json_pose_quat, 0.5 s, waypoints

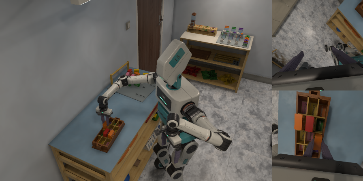R 532 -258 89, 0 0 -100, 68 -73 0, 29. L 330 399 376, 0 0 -100, 0 -100 0, 128. Base. Camera 830 1096 1481, -31 -73 -61, -91 41 -2
{"right": {"position": [0.532, -0.258, 0.089], "rotation": [0.001, 0.930, 0.367, -0.002], "gripper": 0.029}, "left": {"position": [0.330, 0.399, 0.376], "rotation": [0.001, 1.000, 0.000, 0.000], "gripper": 0.128}, "base": [0.000, 0.000, 0.000]}

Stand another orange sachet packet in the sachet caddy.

{"right": {"position": [0.532, -0.258, 0.076], "rotation": [0.001, 0.931, 0.366, -0.001], "gripper": 0.044}}
